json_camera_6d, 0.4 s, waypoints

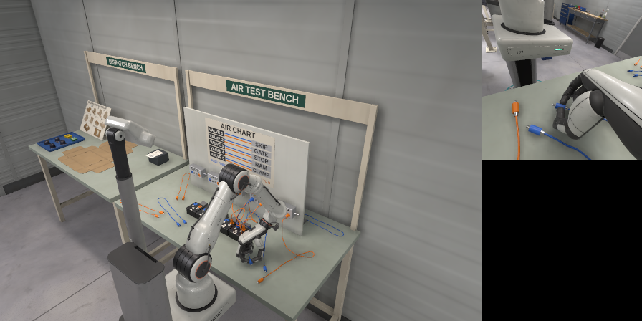R 47 502 1629, 3 99 11, -100 3 -2, 0, tips 26 51 154, 26 79 156, 9 64 88, -14 61 79, -32 60 72. Base. Camera 2063, -2 -89 -46
{"arm": {"position": [0.047, 0.502, 1.629], "rotation": [0.027, 0.105, -0.994, -0.999, 0.032, -0.024], "gripper": 0.000, "thumb": [0.026, 0.051, 0.154], "index": [0.026, 0.079, 0.156], "middle": [0.009, 0.064, 0.088], "ring": [-0.014, 0.061, 0.079], "little": [-0.032, 0.060, 0.072]}, "base": [0.000, 0.000, 0.000]}

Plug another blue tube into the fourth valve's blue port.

{"arm": {"position": [0.046, 0.474, 1.614], "rotation": [0.030, 0.098, -0.995, -0.999, 0.029, -0.027], "gripper": 0.000, "thumb": [0.026, 0.064, 0.148], "index": [0.028, 0.066, 0.150], "middle": [0.009, 0.064, 0.088], "ring": [-0.015, 0.061, 0.078], "little": [-0.031, 0.059, 0.072]}, "base": [0.000, 0.000, 0.000]}
